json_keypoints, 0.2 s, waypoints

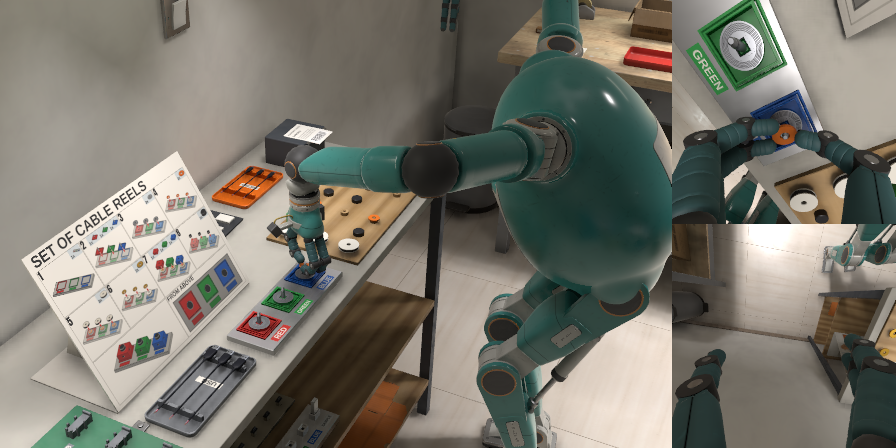R 334 -508 275, 0 0 -100, 0 100 0, 126, tips 0 -75 146, 12 74 147, -12 74 147. L 485 383 36, 0 0 -100, 75 -66 0, 16, tips 0 19 130, 12 -13 130, -12 -15 131. Base. Camera 58 1808 1058, 21 -82 -53, -97 -25 0
{"right": {"points": [334.3, -508.2, 395.0, 334.4, -581.3, 275.0, 334.5, -435.2, 274.9], "thumb": [0.0, -74.9, 145.6], "index": [11.5, 73.6, 146.7], "middle": [-11.5, 73.6, 146.7]}, "left": {"points": [484.6, 383.6, 156.5, 498.2, 371.6, 36.5, 471.3, 395.3, 36.4], "thumb": [0.0, 19.1, 129.6], "index": [11.5, -12.7, 130.2], "middle": [-11.5, -15.0, 131.0]}, "base": [0.0, 0.0, 0.000]}

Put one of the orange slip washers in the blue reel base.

{"right": {"points": [334.3, -508.3, 394.8, 334.3, -581.4, 274.8, 334.4, -435.3, 274.7]}, "left": {"points": [484.5, 383.5, 146.5, 492.6, 376.6, 26.5, 477.0, 390.3, 26.4], "thumb": [0.0, 16.1, 128.3], "index": [11.5, -11.7, 130.2], "middle": [-11.5, -11.4, 129.1]}, "base": [-0.1, 0.1, 0.000]}
